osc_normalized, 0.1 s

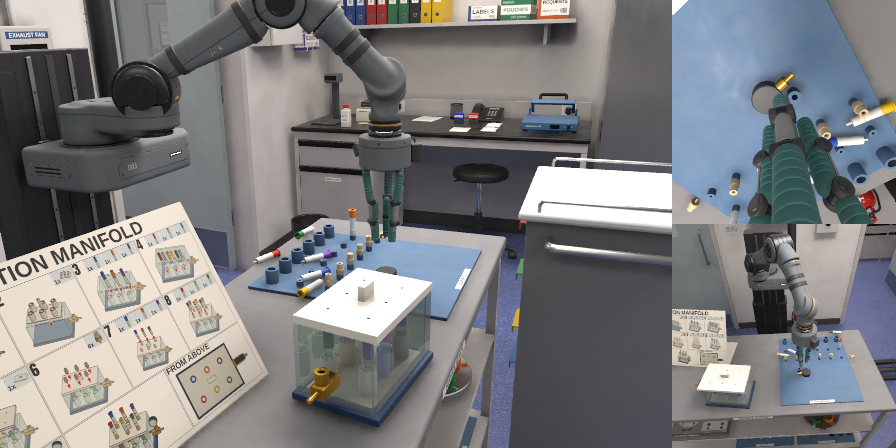R 602 179 119, 0 0 -100, 13 -99 0, 23. Base. Camera 971 -876 509, -39 87 -31, 91 40 -3

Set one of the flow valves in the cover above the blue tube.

[-0.036, 0.139, -0.036, 0.008, -0.010, 0.032, 0.63, 0.000, 0.000, 0.000]
